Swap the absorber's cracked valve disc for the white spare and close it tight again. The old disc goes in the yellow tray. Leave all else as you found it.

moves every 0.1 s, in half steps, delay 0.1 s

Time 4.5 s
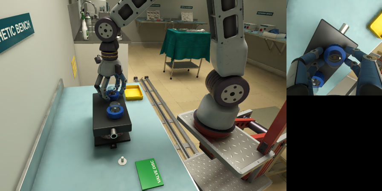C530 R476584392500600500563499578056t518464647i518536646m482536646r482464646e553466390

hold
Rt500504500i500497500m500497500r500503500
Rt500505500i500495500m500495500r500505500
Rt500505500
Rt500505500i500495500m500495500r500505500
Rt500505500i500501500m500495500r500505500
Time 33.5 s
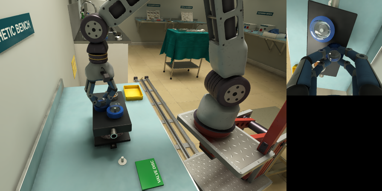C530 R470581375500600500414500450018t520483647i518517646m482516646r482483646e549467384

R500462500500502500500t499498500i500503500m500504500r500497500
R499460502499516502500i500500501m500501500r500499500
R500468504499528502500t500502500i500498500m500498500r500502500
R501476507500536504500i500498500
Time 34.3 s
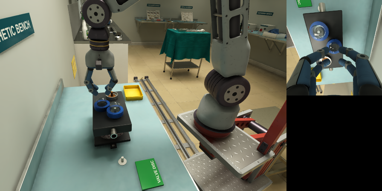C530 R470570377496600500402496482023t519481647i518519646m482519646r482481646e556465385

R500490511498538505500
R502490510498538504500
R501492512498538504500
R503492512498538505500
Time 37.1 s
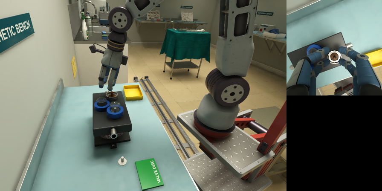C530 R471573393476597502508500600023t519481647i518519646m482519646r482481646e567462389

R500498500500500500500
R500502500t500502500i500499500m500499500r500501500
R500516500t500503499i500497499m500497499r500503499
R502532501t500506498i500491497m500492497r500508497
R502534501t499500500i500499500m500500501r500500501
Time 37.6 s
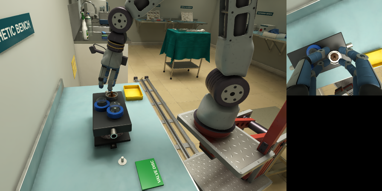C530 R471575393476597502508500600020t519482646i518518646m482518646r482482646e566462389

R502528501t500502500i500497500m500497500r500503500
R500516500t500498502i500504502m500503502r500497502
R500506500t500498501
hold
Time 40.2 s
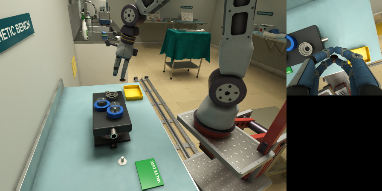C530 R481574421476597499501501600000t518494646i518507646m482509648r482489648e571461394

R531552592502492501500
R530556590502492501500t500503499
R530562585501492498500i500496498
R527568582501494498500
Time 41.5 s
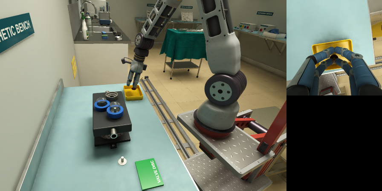C530 R492604456476597498491500600000t518494646i518507646m482509648r482489648e553470419

R500512500
R500526500
R500534500
R500532500
R501528498
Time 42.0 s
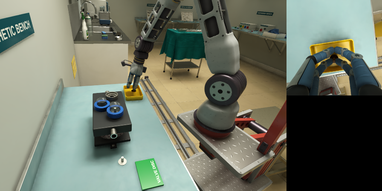C530 R491608456476597498491500600000t518494646i518507646m482509648r482489648e551472421

R501520498t500503499
R500510500
hold
hold
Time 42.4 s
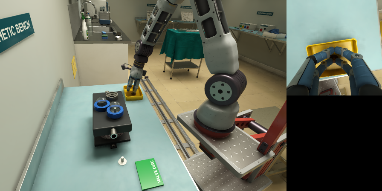C530 R492613456476597498491500600000t518494646i518507646m482509648r482489648e548474423

R500500500500498500500m500493497
Rt500500499i500499499m500495497r500506497
R500502500500498500500t500493500i500505500m500502498r500499498
Rt500488500i500510500m500508499r500493499
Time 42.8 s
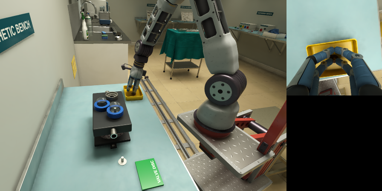C530 R492613456476597498490500599000t518494646i518508646m482510647r482489647e548474423

R500500500t500489501i500511501m500509500r500492500
R500496500
R500480500t500497500
R500460496
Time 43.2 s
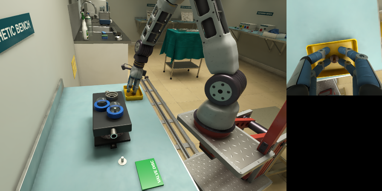C530 R492612456476597497490500599020t518482647i518518647m482519647r482481647e548474423

R502444475
R507438449
R509442425
R511448411499498502500
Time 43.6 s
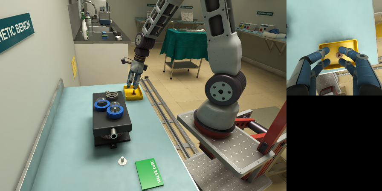C530 R493601449476597498490500599022t518481646i518519647m482519647r482481647e555469415

R510454402
R514458399499498502500
R513466396
R513468396499500502500
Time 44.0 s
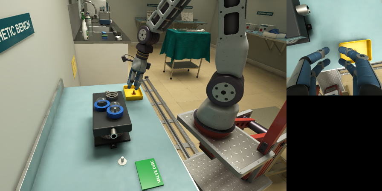C530 R495591429475597498488499599022t518481646i518519647m482519647r482481647e567462401

R511472396499500502500
R512472394498498504500
R510476393
R510478393
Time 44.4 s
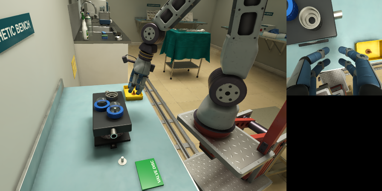C530 R498585407473596498488499599022t518481646i518519647m482519647r482481647e580460391

R511482391497498501500
R511484391
R511490391497498501500
R509492390
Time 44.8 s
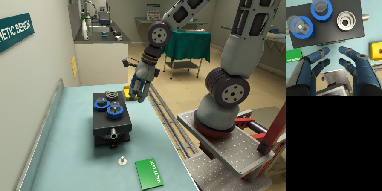C530 R501582384472596497487499599022t518481646i518519647m482519647r482481647e590460389

R509496390498498504500
R507500389
R507506389
R505510389497500501500
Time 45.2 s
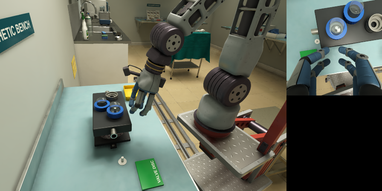C530 R503581362470595497486499599022t518481646i518519647m482519647r482481647e590460389

R505518389
R504524392
R503532399497498501500
R503534409
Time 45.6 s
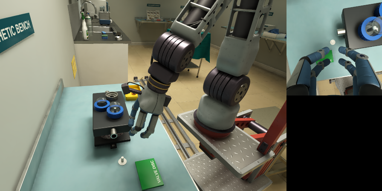C530 R505585339470595497486499599022t518481646i518519647m482519647r482481647e581460383

R502532431
R500524454
R499512478
R499504493
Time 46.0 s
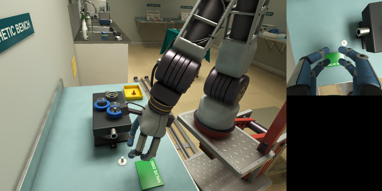C530 R506591326469595496486499599022t518481646i518519647m482519647r482481647e573462374

hold
hold
R499502497504488500500
R499506493511476500500
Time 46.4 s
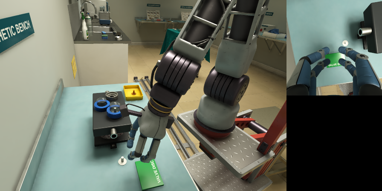C530 R506591326469595496485500599022t518481646i518519647m482519647r482481647e572462373

R500510491514468502500
R500510491515466500500
R499510493515464500500
R499508493515464500500
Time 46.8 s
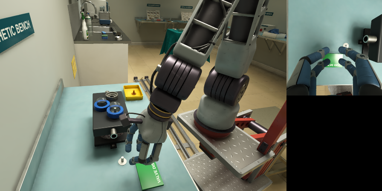C530 R505593324470595498463490592022t518481646i518519647m482519647r482481647e570463371

R500508491515464500500
R500508491515464500500
R499508493513464499500
R499506493513464499500
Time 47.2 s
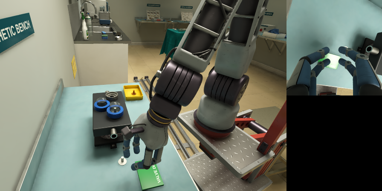C530 R505595323469595501440480578022t518481646i518519647m482519647r482481647e568464368

R499508493516464498500
R499508493516464498500
R498508495516466498500
R498506495513466499500
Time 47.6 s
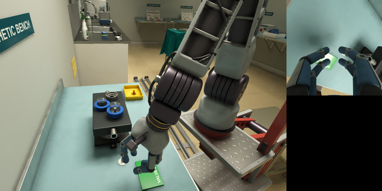C530 R505596321470595503422474557022t518481646i518519647m482519647r482481647e566465365

R498508495513464499500
R500508496514464498500
R497508497516464498500
R497508497516464498500
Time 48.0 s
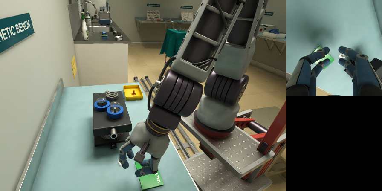C530 R505598320470595505410470533022t518481646i518519647m482519647r482481647e565465363

R497508497514464498500
R499508497515466496500
R498508499515466496500
R496508498515464496500
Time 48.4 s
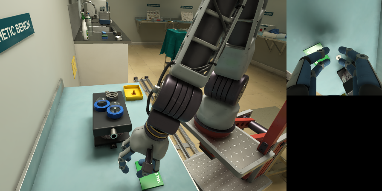C530 R504599320470595508405469505022t518481646i518519647m482519647r482481647e563466361

R496506498514464498500
R496506498514464498500
R496506498515464496500
R496508498515464496500
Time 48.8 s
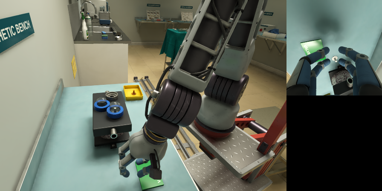C530 R504601320469595510407472477022t518481646i518519647m482519647r482481647e562467359

R498508499515466496500
R497508501515466496500
R496508500515464496500
R496506500516464494500
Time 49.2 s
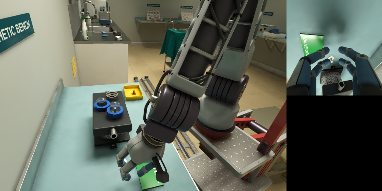C530 R503602320470594513415479452022t518481646i518519647m482519647r482481647e560469357

R497506501514466493500
R497506501514466493500
R495506502515464496500
R495506502515464496500
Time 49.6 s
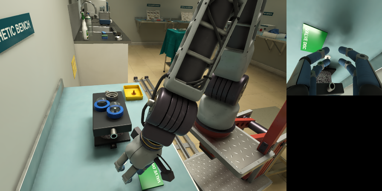C530 R502604320470594515430489430022t518481646i518519647m482519647r482481647e559470355

R497506503514466493500
R497506503514466493500
R496506505514464493500
R496506505514464493500
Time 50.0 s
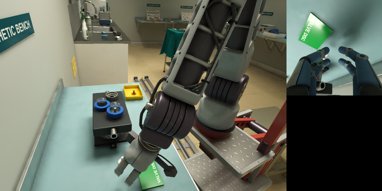C530 R501605321470594517450500414022t518481646i518519647m482519647r482481647e558470354

R496504505514466493500
R497504503516466494500
R496504505517464492500
R496504505515464491500
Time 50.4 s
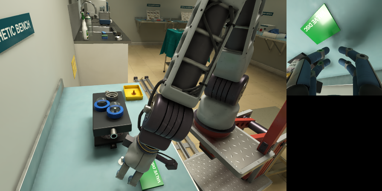C530 R500606322470593520473512404022t518481646i518519647m482519647r482481647e556471352

R495502507515466491500
R496502505515466491500
R496502505515466491500
R497502507513466490500
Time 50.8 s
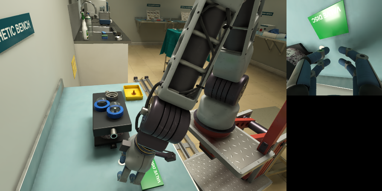C530 R499606323471593522499523403022t518481646i518519647m482519647r482481647e555472352

R497502507513466490500
R497502507515464491500
R497502507515464491500
R497500507515466491500
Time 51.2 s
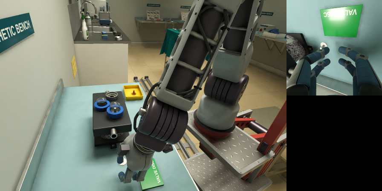C530 R499607324471593524526532409022t518481646i518519647m482519647r482481647e554472351

R497500507515466491500
R497500507513466490500
R497500507514466489500
R497498507514466489500
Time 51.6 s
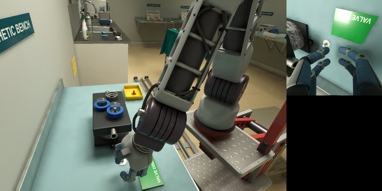C530 R498607326471592526549538421022t518481646i518519647m482519647r482481647e554473351

R497500507516466489500
R497498507514466489500
R497500507514466489500
R497498507514466489500
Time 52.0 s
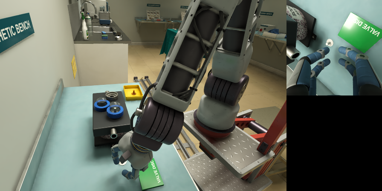C530 R497607327472592528570540440022t518481646i518519647m482519647r482481647e553473351

R497500507514466489500
R497498507514466489500
R499498508514466489500
R499498508514466489500
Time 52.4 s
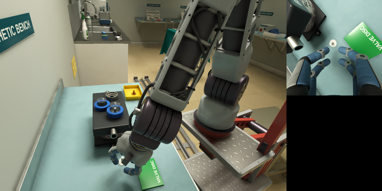C530 R497606329472591531585538464022t518481646i518519647m482519647r482481647e553473351

R498498510514466489500
R496498509515466487500
R496496509515466487500
R497498507513466486500
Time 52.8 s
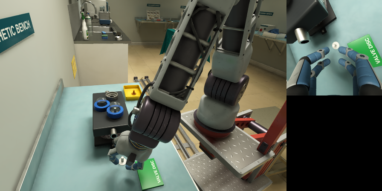C530 R496606331472590533594533490022t518481646i518519647m482519647r482481647e553473351

R498496510512466488500
R498498510513466486500
R498496510515466487500
R498496510515468487500
